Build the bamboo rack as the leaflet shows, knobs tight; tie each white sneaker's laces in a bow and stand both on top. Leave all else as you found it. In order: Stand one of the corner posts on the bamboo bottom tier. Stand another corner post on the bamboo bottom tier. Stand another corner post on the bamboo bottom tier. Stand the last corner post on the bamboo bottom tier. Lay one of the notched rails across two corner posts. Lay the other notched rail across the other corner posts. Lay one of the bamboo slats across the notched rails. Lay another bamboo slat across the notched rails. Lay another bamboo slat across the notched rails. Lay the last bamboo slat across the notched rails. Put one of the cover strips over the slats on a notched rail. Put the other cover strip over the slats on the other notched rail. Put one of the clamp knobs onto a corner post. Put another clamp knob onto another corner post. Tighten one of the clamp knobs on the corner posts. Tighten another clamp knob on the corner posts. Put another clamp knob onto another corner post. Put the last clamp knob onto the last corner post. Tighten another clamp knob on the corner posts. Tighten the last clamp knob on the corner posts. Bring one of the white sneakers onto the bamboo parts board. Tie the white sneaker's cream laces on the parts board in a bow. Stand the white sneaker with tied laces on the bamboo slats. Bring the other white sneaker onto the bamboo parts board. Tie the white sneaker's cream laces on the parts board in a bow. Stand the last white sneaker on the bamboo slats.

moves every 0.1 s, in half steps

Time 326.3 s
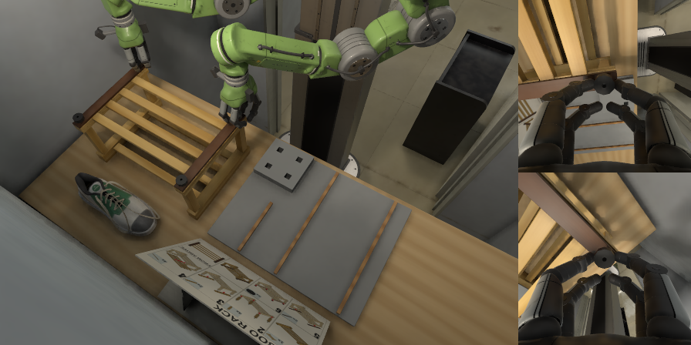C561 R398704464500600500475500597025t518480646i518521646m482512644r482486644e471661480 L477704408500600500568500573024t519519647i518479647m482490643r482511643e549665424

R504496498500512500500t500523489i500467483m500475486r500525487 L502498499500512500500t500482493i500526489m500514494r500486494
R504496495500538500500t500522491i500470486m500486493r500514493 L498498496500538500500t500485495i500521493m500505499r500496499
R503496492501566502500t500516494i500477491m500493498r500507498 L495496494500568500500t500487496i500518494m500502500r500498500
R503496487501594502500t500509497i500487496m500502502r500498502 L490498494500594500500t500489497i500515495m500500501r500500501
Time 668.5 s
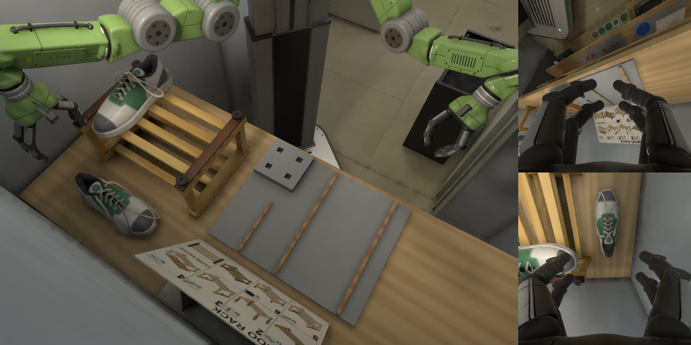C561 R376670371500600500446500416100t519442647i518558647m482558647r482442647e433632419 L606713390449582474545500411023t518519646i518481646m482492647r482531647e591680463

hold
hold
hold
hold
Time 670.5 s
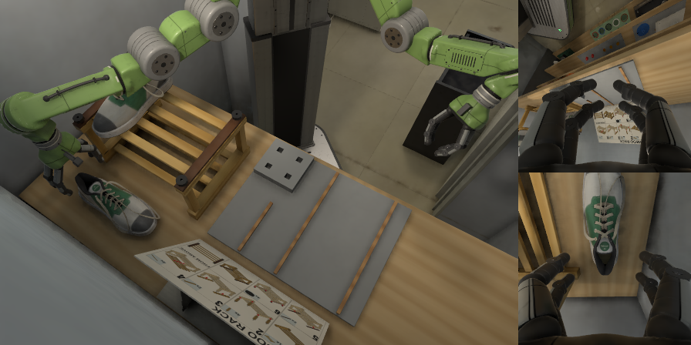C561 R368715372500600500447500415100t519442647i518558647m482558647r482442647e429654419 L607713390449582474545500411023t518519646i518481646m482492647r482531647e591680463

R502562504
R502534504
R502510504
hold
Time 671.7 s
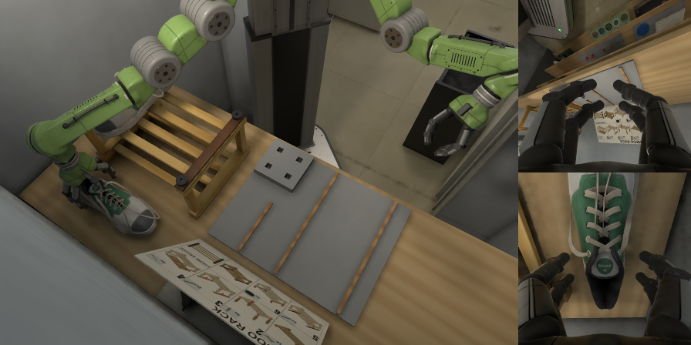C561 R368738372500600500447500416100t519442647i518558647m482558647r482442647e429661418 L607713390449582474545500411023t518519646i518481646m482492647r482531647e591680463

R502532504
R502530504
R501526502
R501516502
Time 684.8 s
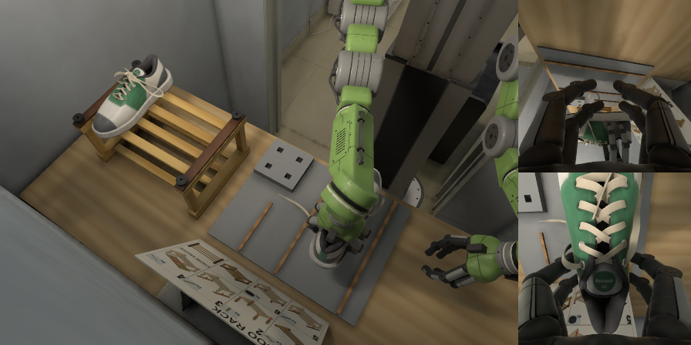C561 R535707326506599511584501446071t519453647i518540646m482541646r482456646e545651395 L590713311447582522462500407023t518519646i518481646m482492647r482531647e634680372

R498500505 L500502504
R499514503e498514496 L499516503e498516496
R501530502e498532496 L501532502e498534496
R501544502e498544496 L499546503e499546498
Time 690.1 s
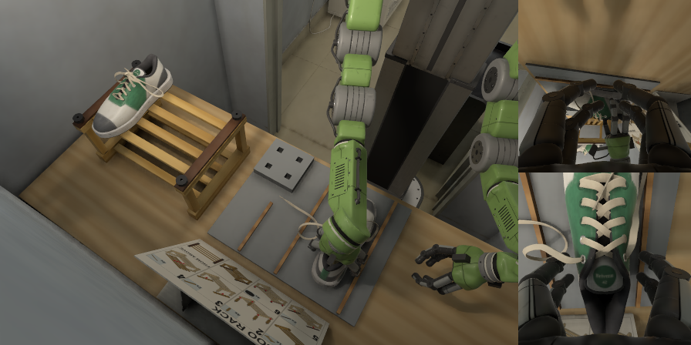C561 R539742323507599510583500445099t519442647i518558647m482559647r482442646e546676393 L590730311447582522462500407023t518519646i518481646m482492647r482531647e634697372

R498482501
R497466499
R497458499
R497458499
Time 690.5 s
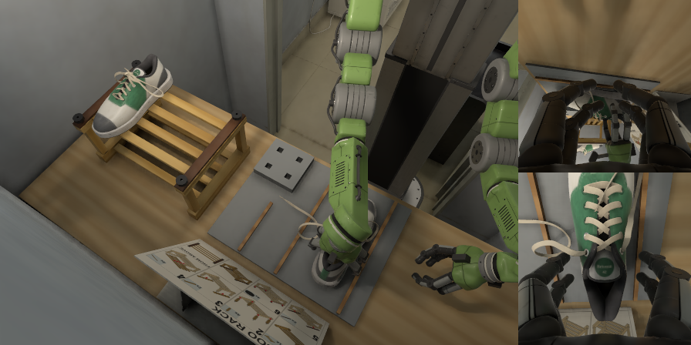C561 R539737323507599510583500445099t519442647i518558647m482559647r482442646e546674393 L590730311447582522462500407023t518519646i518481646m482492647r482531647e634697372

R496448497
R495438498
R494430497
R495428496
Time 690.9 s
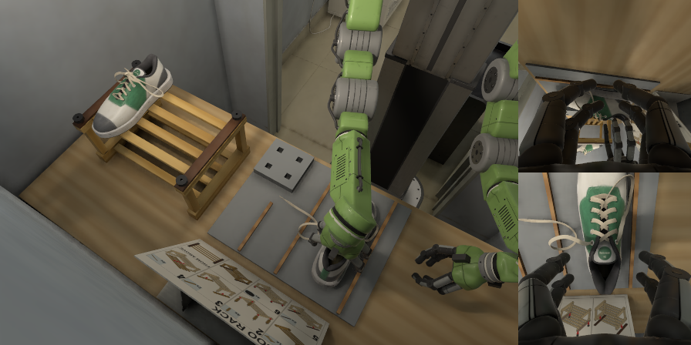C561 R538725322507599510583500445100t519442647i518558647m482559647r482442646e546667392 L590730311447582522462500407023t518519646i518481646m482492647r482531647e634697372

R495434496
R496448497
R497468499
R499488503
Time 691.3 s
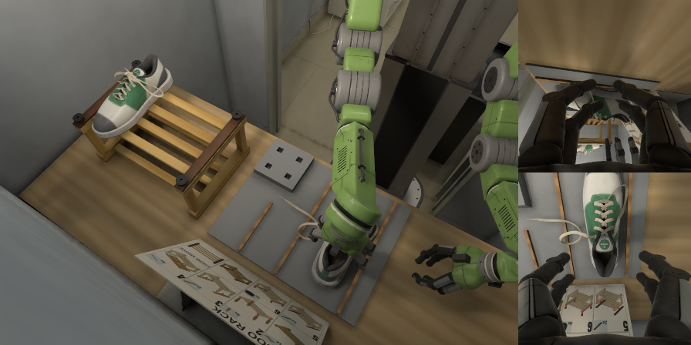C561 R537714320507599510583500445100t519442647i518558647m482559647r482442646e545660390 L590730311447582522462500407023t518519646i518481646m482492647r482531647e634697372

hold
hold
R491498514496514497500 L496496509500502500500
R483496524493530495500 L490494516
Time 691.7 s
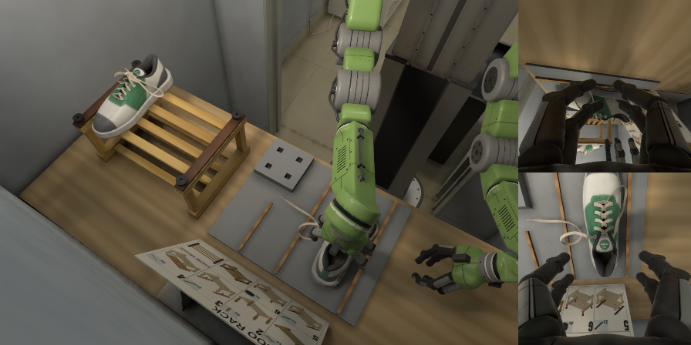C561 R537714321508599509581499442100t519442647i518558647m482559647r482442646e545660391 L590730311447582522462500408023t518519646i518481646m482492647r482531647e634697372

R480494531492536493500 L489494522500504500500
R481494528492536493500 L489494522
R482494527492536493500 L489494522500504500500
R482496525495538494500 L486494521500504500500
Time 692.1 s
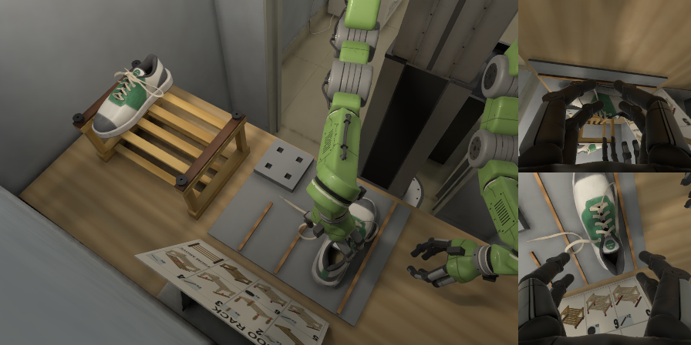C561 R533713326514599500563491422100t519442647i518558647m482559647r482442646e543663401 L587729315447582523459500409023t518519646i518481646m482492647r482531647e634697374

R482496525494536492500 L485494523500506500500
R482498525494536492500 L484494526500506500500
R482500527497536490500 L484492526500506500500
R484500526498536488500 L482492527
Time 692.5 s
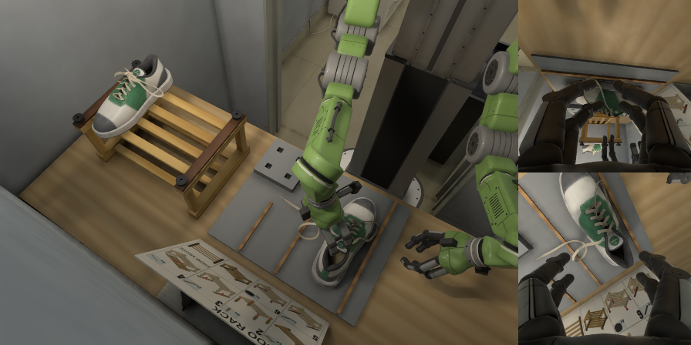C561 R530712331518598491539485409100t519442647i518558647m482559647r482442646e541665409 L584728320449582525456500410023t518519646i518481646m482492647r482531647e633697377

R486502525500534487500 L484492526500504500500
R487504523502534483500e490508521 L484494526500506500500
R489506522504532482500 L484494526500506500500
R490508521504532482500 L484494526500506500500
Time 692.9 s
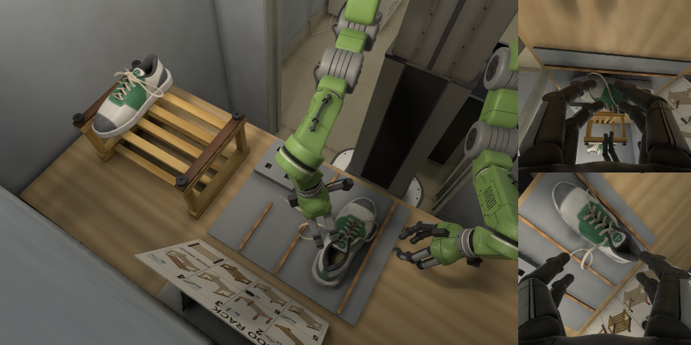C561 R527713335527595487513483402100t519442647i518558647m482559647r482442646e539667414 L581727326450582527453500412023t518519646i518481646m482492647r482531647e633697380

R490508521504532482500e490508516 L484492526500506500500
R489508522506532481500e490516516 L486492525
R490508521505532479500e490514516 L486492525500504500500
R490508521503532480500e491514518 L484494526501506502500
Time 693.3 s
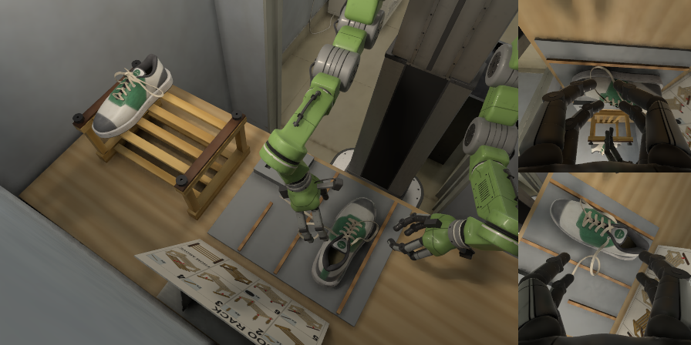C561 R525715339536592482487486402100t519442647i518558647m482559647r482442646e538669418 L578725331451582528450500414023t518519646i518481646m482492647r482531647e633697382

R490506521504532482500e495516521 L486494525501506502500
R490508521504532482500e495516521 L487494523500506500500
R492508520504530482500e495516521 L488494520
R490510521503532480500e498520521 L490496519500504500500
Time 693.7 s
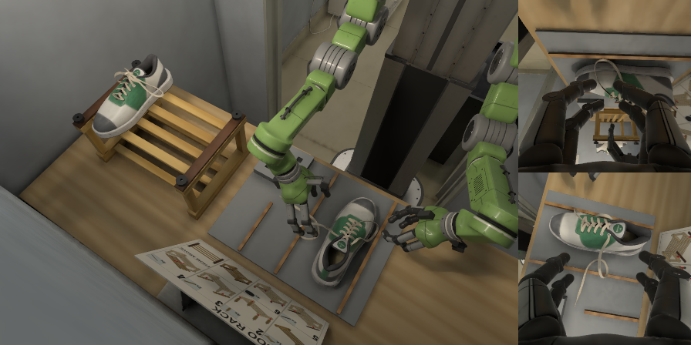C561 R523717343543587475463492407100t519442647i518558647m482559647r482442646e537672423 L575724335452582530446500416023t518519646i518481646m482492647r482531647e632697384

R490508521505532479500e499518523 L490496519
R492506520504530482500 L491494518500504500500
R496504513503518489500 L495496512
hold
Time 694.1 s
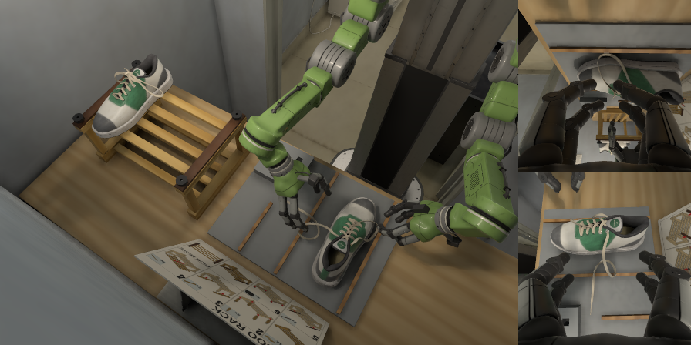C561 R522718346548582468445500417100t519442647i518558647m482559647r482442646e537675428 L573724339453582531444500417023t518519646i518481646m482492647r482531647e632697385

hold
hold
hold
hold
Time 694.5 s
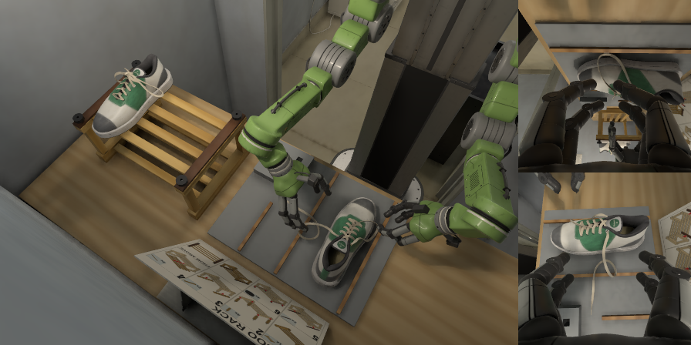C561 R522718346548582469445500417100t519442647i518558647m482559647r482442646e537675428 L573724338453582532444500417023t518519646i518481646m482492647r482531647e632697385

R503498501 L503498501
R504500500
L503500501
hold
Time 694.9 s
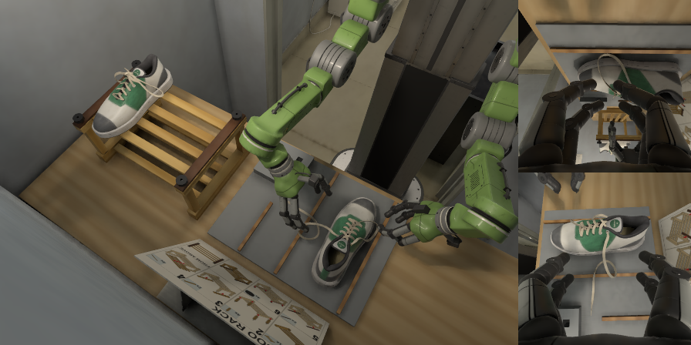C561 R522718346548582469445500417100t519442647i518558647m482559647r482442646e537675428 L573724338453582532444500417023t518519646i518481646m482492647r482531647e632697385

hold
Rt500510500i500492500m500491500r500509500
Rt500517500i500484501m500484501r500516501
Rt500517500i500484501m500484501r500516501
R501498502t500512499i500484500m500484500r500516500
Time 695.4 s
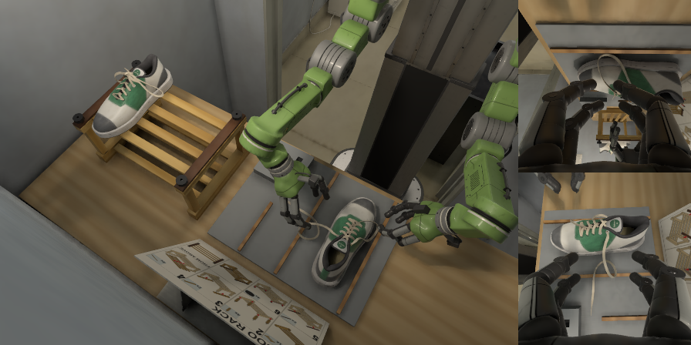C561 R522718346548582469445500417072t519457647i518545648m482546647r482455647e537675428 L573724338453582532444500417023t518519646i518481646m482492647r482531647e632697385

Ri500486499m500485500r500514500
Rt500502500m500486500r500513500
Rm500488499r500512499
Rm500492499
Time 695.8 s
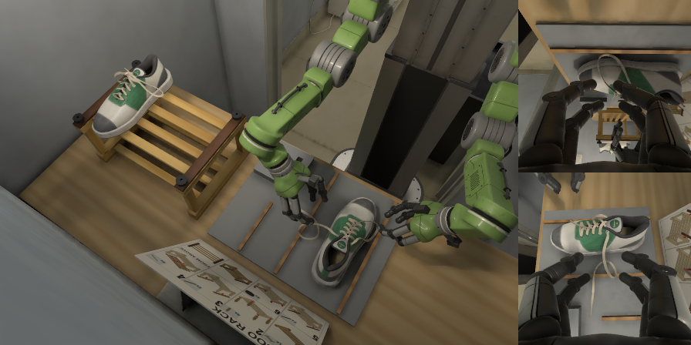C561 R522718346548582469445500417053t519463647i518532647m482529647r482471647e537675428 L573724338453582532444500417023t518519646i518481646m482492647r482531647e632697385

Rr500505500
Rr500502500
hold
hold
Lt500510500i500490500m500492499r500507500
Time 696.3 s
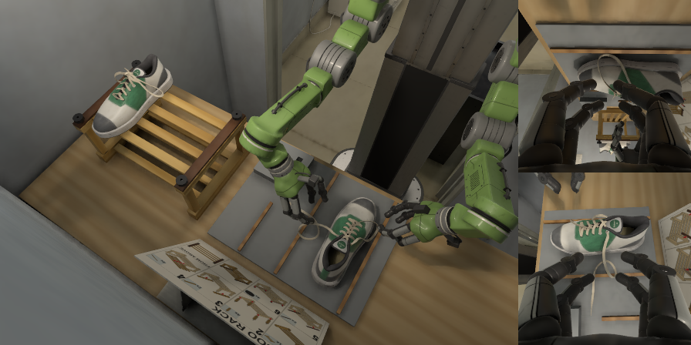C561 R522718346548582469445500417053t519463647i518532647m482525646r482475646e537675428 L573724338453582532444500417024t518520646i518480646m482492647r482531647e632697385

hold
Lm500491499
Lm500489500
Lm500488501
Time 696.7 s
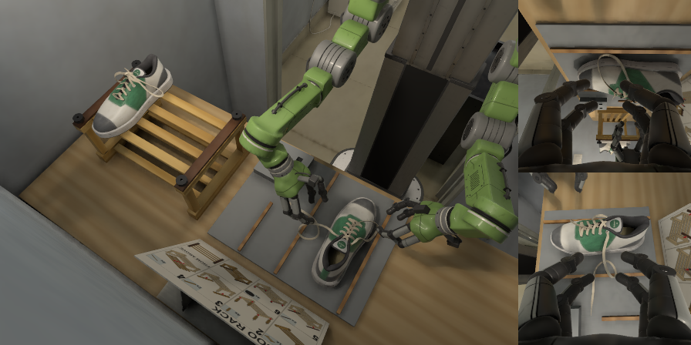C561 R522718346548582469445500417053t519463647i518532647m482525646r482475646e537675428 L573724338453582532444500417043t518529646i518471646m482480646r482537647e632697385

Lm500487501
hold
hold
hold
Rt500498501i500502501m500502501r500498501
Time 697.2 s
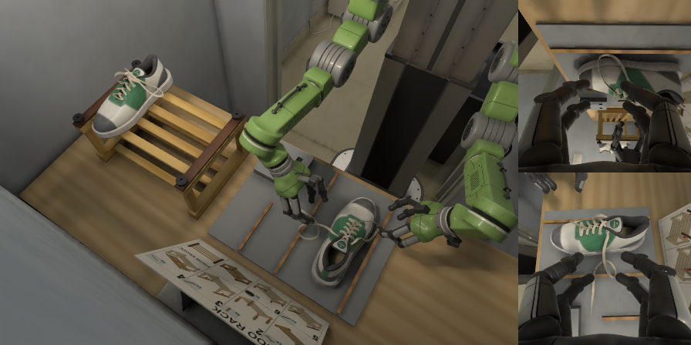C561 R522718346548582469445500417053t519463647i518532647m482525646r482475646e537675428 L573724338453582532444500417043t518529646i518471646m482470647r482538646e632697385

Rt500489503i500512503m500514504r500486504 Lm500499500
Rt500478503i500527503m500531504r500468504
Rt500473500i500536500m500541500r500459500
Rt500478498i500530497m500535496r500465496
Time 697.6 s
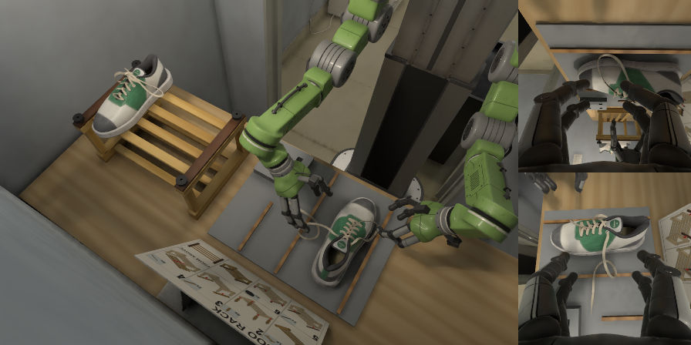C561 R522718346548582469445500417109t519437649i518562650m482560650r482440650e537675428 L573724338453582532444500417043t518529646i518471646m482469647r482538646e632697385

Rt500485497
Rt500491497
hold
Rt500499500
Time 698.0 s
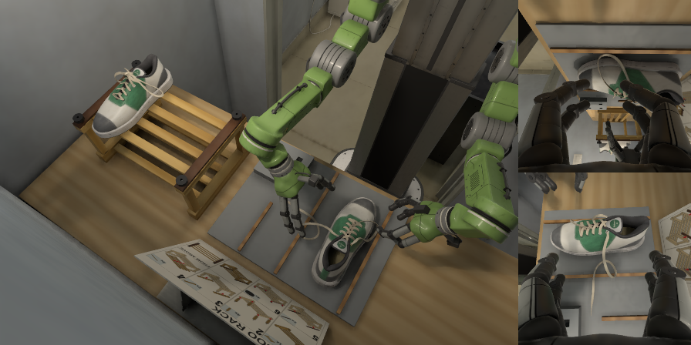C561 R522718346548582469445500417126t519426646i518573647m482573647r482427647e537675428 L573724338453582532444500417043t518529646i518471646m482469647r482538646e632697385

Rt500506501i500501498m500499499r500500499
Rt500510503i500494501m500492502r500508502
Rt500511503i500483505m500483505r500517505
Rt500511502i500483504m500483504r500517504
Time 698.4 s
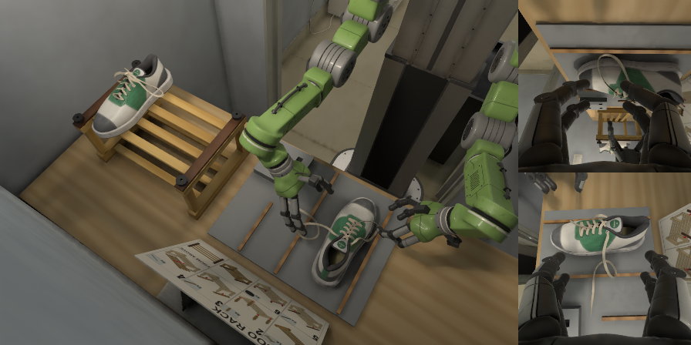C561 R522718346548582469445500417117t519434649i518567648m482566648r482434649e537675428 L573724338453582532444500417043t518529646i518471646m482469647r482538646e632697385

Ri500483503m500483503r500517503
Rt500506500i500488501m500483502r500517502
Rt500507500i500489500m500483501r500517501
Rt500508500i500491500m500486500r500514500
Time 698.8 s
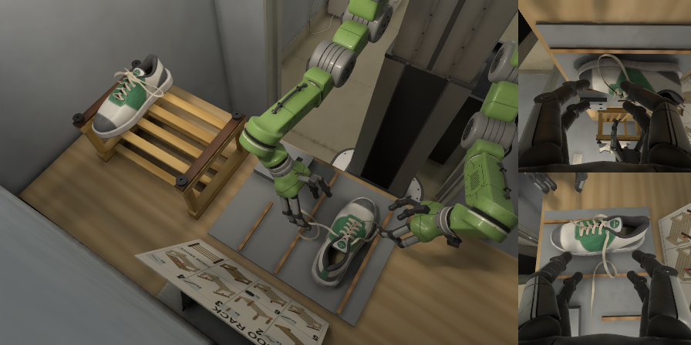C561 R522718346548582469445500417085t519446650i518547651m482542652r482458652e537675428 L573724338453582532444500417043t518529646i518471646m482469647r482538646e632697385

Rt500508499i500492499m500490499r500510499
Rt500509499i500493499m500493499r500507499
Rt500510498i500494499m500494498r500506498
Rt500510497i500494498m500494498r500506498
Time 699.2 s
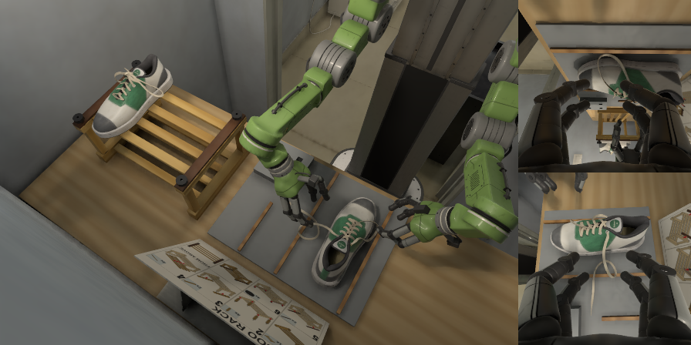C561 R522718346548582469445500417065t519458648i518539650m482532650r482468650e537675428 L573724338453582532444500417043t518529646i518471646m482469647r482538646e632697385

Rt500506498i500495498m500495498r500505498
R501500502i500495498m500495498r500505498 L501498502502496499500t500511497i500488496m500490496r500503496
R503504501499500498500i500495498m500495498r500505498 L502498504512478494500t500508491i500494489m500495489r500498489
R504510500496500497500m500496498r500504498 L502500504524458485500t500501487i500500485m500501485r500493485
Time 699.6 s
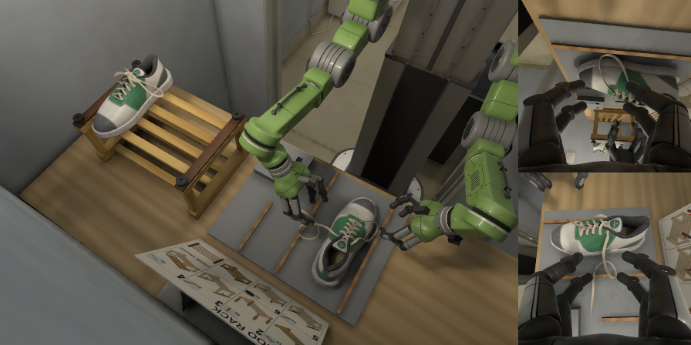C561 R522719346548582468445500417054t519462647i518532647m482526648r482474648e537675428 L573724338452582532454507412055t518537640i518466639m482465640r482536639e633697386

R504512500496500497500 L500498504529448483500t500493487i500506488m500507488r500491488
R504514500498500496500 L500500504529446483500t500492493i500509494m500509494r500491494
R506512499498502496500 L502498504528444481500i500510498m500509498r500491498
R506514499498500496500 L502498504530446480500t500497499i500511500m500511500r500489500
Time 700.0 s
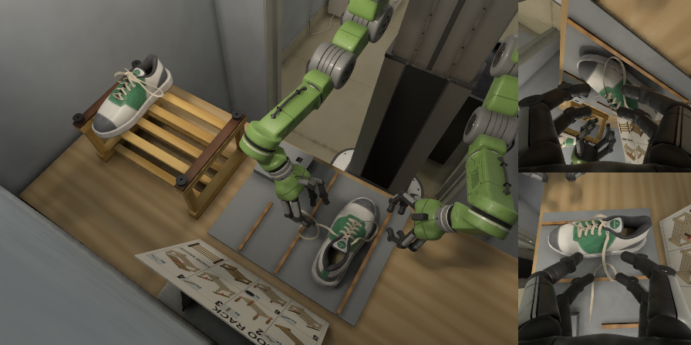C561 R523722345550580467444500417053t519462647i518531647m482524647r482475647e538677428 L573724339452582530494531405036t518528631i518476630m482476631r482525631e633694388

R506514499496500497500 L500498504531446482500t500496499i500505500m500505500r500495500
R506514499496500497500 L500500504530446484500t500495500i500504500m500505500r500495500
R506514499498500496500 L502500504529446483500t500494500
R506514499498500496500 L502498504529446483500
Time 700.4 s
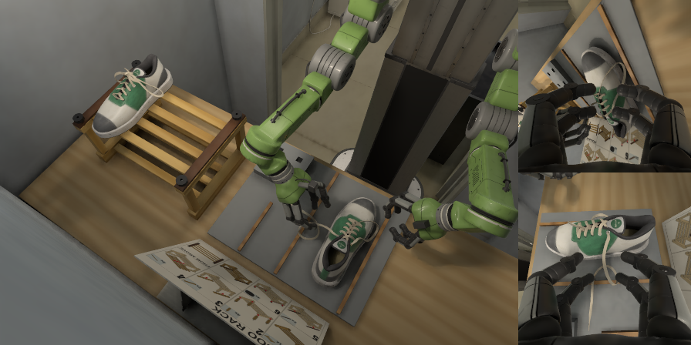C561 R525725345552578466445501417053t519462647i518531647m482524647r482475647e538679428 L573724339451582529535549420025t518522631i518481630m482482631r482519631e634692389

R505514497496500497500 L500498504529446483500t500496500
R504514500496500497500e500508500 L500498504530446484500t500500499i500502499m500502499r500498499e505470509
R506514499498500496500 L502498504530446484500t500497498i500507497m500507497r500493497
R506512499498502496500 L502500504530446484500t500499500i500501500m500501500r500499500e503492505
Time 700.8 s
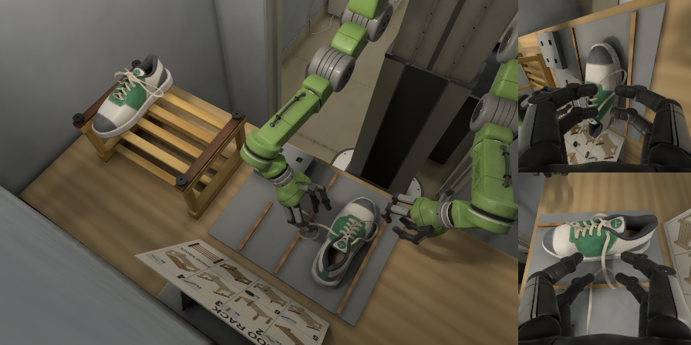C561 R526728344554576464445500417053t519462647i518531647m482524647r482475647e537680428 L573724340450582528567557453018t518519629i518485629m482485629r482515629e635687391

R507516501498500496500 L502500504530448484500t500498501i500498501m500498501r500502501e501510502
R506512499 L501496502530448484500e500508500
R505512497497500499500e499502498 L502498504532446483500i500498501e501506502
R506512499498502496500e500496500 L500500504532446483500e502508504
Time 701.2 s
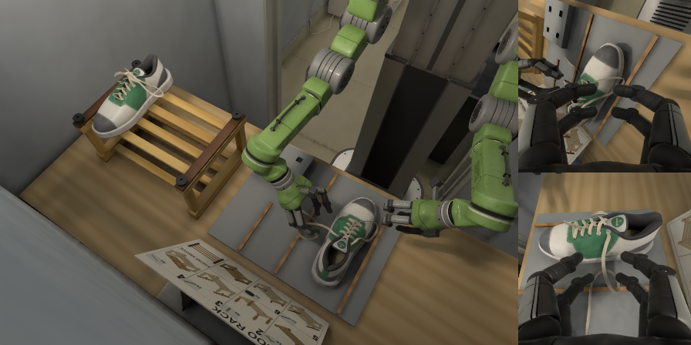C561 R527731343556575463445500417053t519462647i518531647m482524647r482475647e538682428 L573724340449582527585553497020t518518631i518482630m482482631r482518630e635688392

R506510499e500502500 L500498504530446484500
R508510498497500499500 L502498504530446484500
R508508498 L502498504533446485500
R506508499 L502500504531446486500
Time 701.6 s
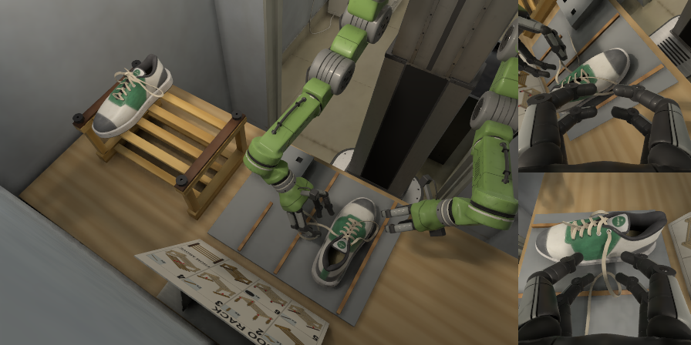C561 R528734342556574462445500417053t519462647i518531647m482524647r482475647e538683428 L573724340449582526583539541020t518518631i518482631m482482631r482518631e636687393

R505506497 L501504506531446486500
R505506497 L501510506529444487500
R499496503 L503498501493514504500
L501494497
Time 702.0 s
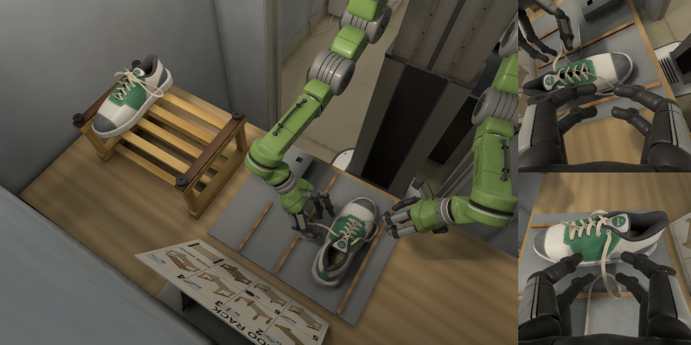C561 R528734342556574462445500417053t519462647i518531647m482524647r482475647e538683428 L573724341448582525575529559020t518518631i518482631m482482631r482518631e637685395

R497496504
hold
hold
hold
hold
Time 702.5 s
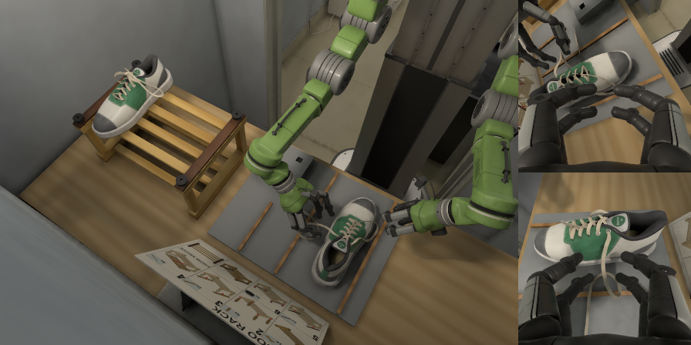C561 R528734342556574462445500417053t519462647i518531647m482524647r482475647e538683428 L573724340449582526580534550020t518518631i518482631m482482631r482518631e636686394

Le499540494
Le495554491
Le496558488
Le496558488
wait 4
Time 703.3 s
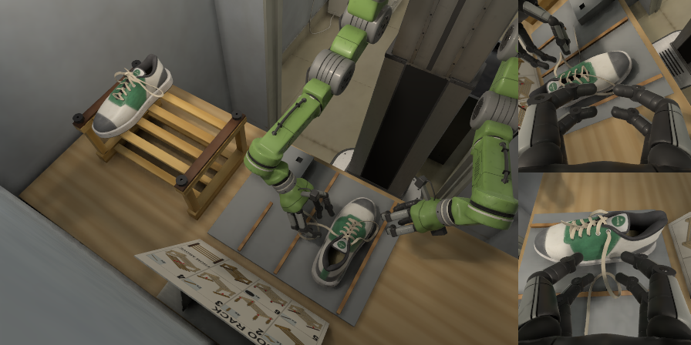C561 R528734342556574462445500417053t519462647i518531647m482524647r482475647e538683428 L573724341449582526579534550020t518518631i518482631m482482631r482518631e636687394

R503500501 L501504502505486497500
R504502500 L500508504513474495500
R504502500 L499510507517470494500
R501498502 L501498502500500500500
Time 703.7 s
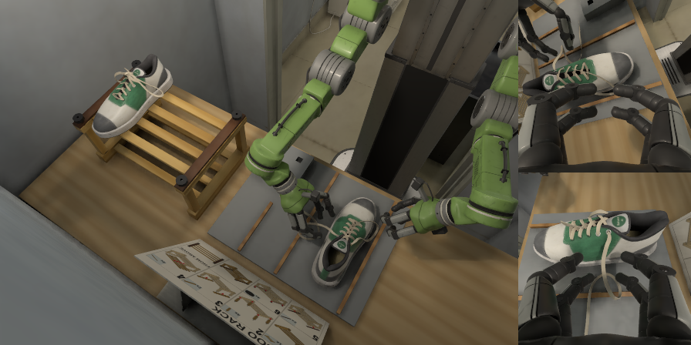C561 R529734342556574462445500417053t519462647i518531647m482524647r482475647e538683428 L573725341448582524572527563020t518518631i518482631m482482631r482518631e637687395

hold
L502496499
hold
hold
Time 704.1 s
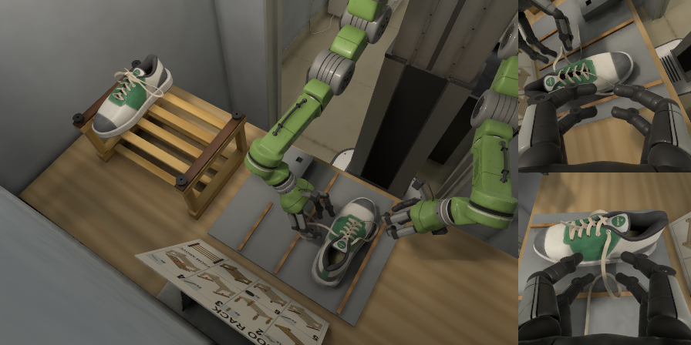C561 R528734342556574462445500417053t519462647i518531647m482524647r482475647e538683428 L573725341448582525575530559020t518518631i518482631m482482631r482518631e637687395

L499500503499500498500
R503500501 L495498503500498487500
R503502501 L488498504501494472500
R504504500 L489500506505484475500
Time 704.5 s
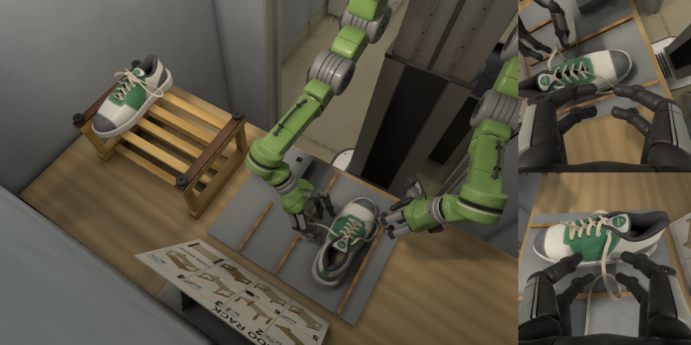C561 R529735342556574462445500417053t519462647i518531647m482524647r482475647e538684428 L571725341458587524576520561020t518518631i518482631m482482631r482518631e635685393

L494504505510476484500
R504502500 L499510507512470492500
R504502500 L501510506512468498500
R504502500 L502512508514466502500
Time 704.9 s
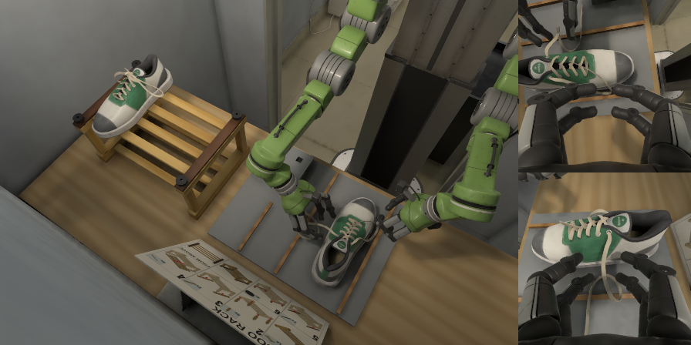C561 R529736341556574462445500417053t519462647i518531647m482524647r482475647e538684428 L571727342457588523562510578020t518518631i518482631m482482631r482518631e635684394

R504502500 L502512508514466502500
R504502500 L502512508514466502500
R503502501 L504512507513466500500
R503502501 L504512507513468500500
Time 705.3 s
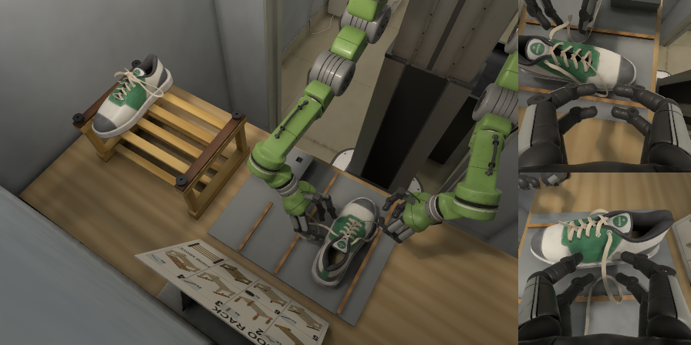C561 R530736341556574462445500417053t519462647i518531647m482524647r482475647e539684428 L571730343452585520540501592020t518518631i518482631m482482631r482518631e638685397

R504502500 L501510506514468502500
R504502500 L502512508514466502500
R504502500 L502512508513466503500
R504502500499500498500 L502512508512466501500
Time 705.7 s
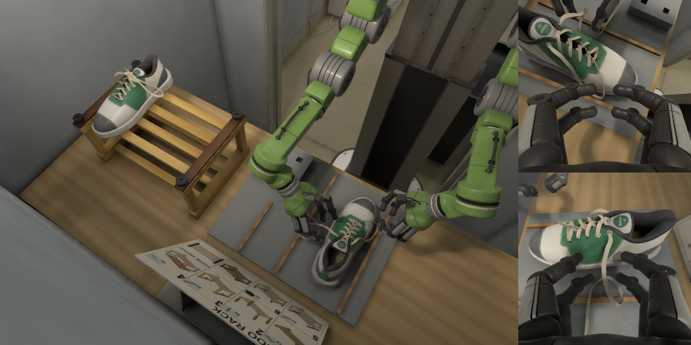C561 R531737341556574462445500417053t519462647i518531647m482524647r482475647e539684428 L571732344446583517517491598020t518518631i518482631m482482631r482518631e640685402

R504502500 L503512505513466500500
R504502498 L501510506514466502500
R504502498e499498498 L502510508513468503500e510512520
R503502501e500500500 L501506506507480501500e506512512
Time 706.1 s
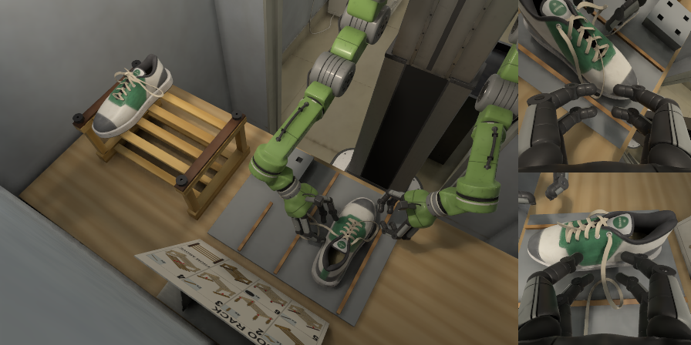C561 R531738340557573462445500417053t519462647i518531647m482524647r482475647e539684427 L571735345443581512494481598020t518518631i518482631m482482631r482518631e642686406

Re500502500
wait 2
Rm500492501r500508501
hold
Rm500491500r500509500
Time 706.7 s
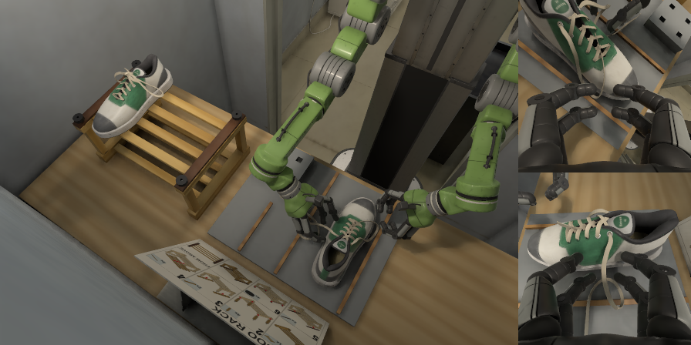C561 R531738340557573462445500417053t519462647i518531647m482521647r482478647e539685428 L571735345443581511493481598020t518518631i518482631m482482631r482518631e643687407

Rm500489498r500511498
Rm500489498r500511498
hold
Rr500505499
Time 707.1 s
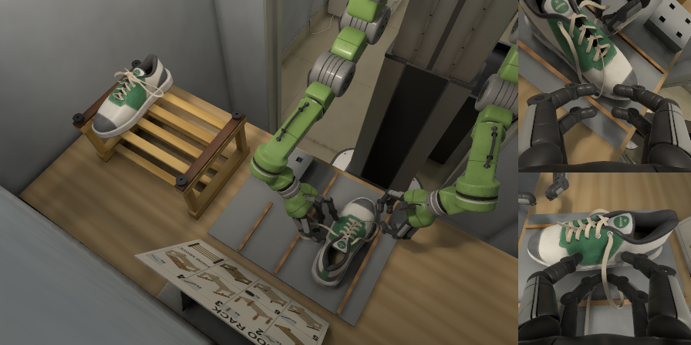C561 R531738340557573462445500417053t519462647i518531647m482508646r482492646e539685428 L571735345443581511493481598020t518518631i518482631m482482631r482518631e642687406

hold
hold
L492512502
L482526505
